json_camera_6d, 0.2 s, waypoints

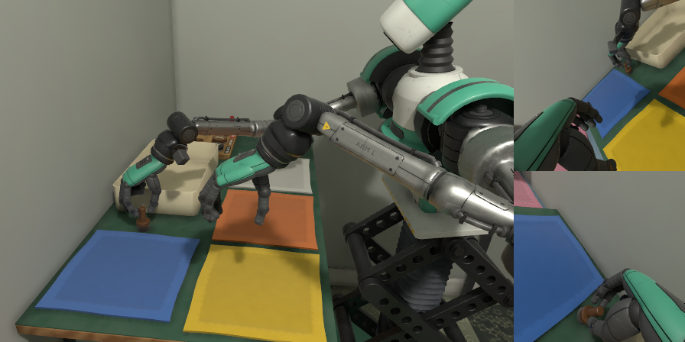R -273 92 924, -5 89 46, -95 10 -31, 18, tips 15 28 124, 23 62 125, 6 61 126, -10 40 66, -21 39 60. L -32 74 672, -5 90 43, 96 16 -22, 60, tips 15 -10 124, 21 -85 125, 4 -85 125, -12 -85 122, -27 -87 109. Base. Camera 557, 4 -90 -44
{"right": {"position": [-0.273, 0.092, 0.924], "rotation": [0.320, 0.447, -0.835, -0.946, 0.102, -0.308], "gripper": 0.018, "thumb": [0.015, 0.028, 0.124], "index": [0.023, 0.062, 0.125], "middle": [0.006, 0.061, 0.126], "ring": [-0.010, 0.040, 0.066], "little": [-0.021, 0.039, 0.060]}, "left": {"position": [-0.032, 0.074, 0.672], "rotation": [0.267, -0.403, 0.875, 0.962, 0.163, -0.219], "gripper": 0.060, "thumb": [0.015, -0.010, 0.124], "index": [0.021, -0.085, 0.125], "middle": [0.004, -0.085, 0.125], "ring": [-0.012, -0.085, 0.122], "little": [-0.027, -0.087, 0.109]}, "base": [0.000, 0.000, 0.000]}

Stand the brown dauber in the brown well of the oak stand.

{"right": {"position": [-0.273, 0.092, 0.925], "rotation": [0.314, 0.454, -0.834, -0.948, 0.100, -0.303], "gripper": 0.010, "thumb": [0.015, 0.031, 0.124], "index": [0.023, 0.057, 0.125], "middle": [0.006, 0.056, 0.126], "ring": [-0.010, 0.040, 0.066], "little": [-0.021, 0.040, 0.059]}, "left": {"position": [-0.032, 0.073, 0.671], "rotation": [0.267, -0.402, 0.876, 0.962, 0.163, -0.219], "gripper": 0.059, "thumb": [0.014, -0.009, 0.124], "index": [0.021, -0.085, 0.125], "middle": [0.004, -0.084, 0.125], "ring": [-0.012, -0.085, 0.122], "little": [-0.027, -0.087, 0.109]}, "base": [0.000, 0.000, 0.000]}
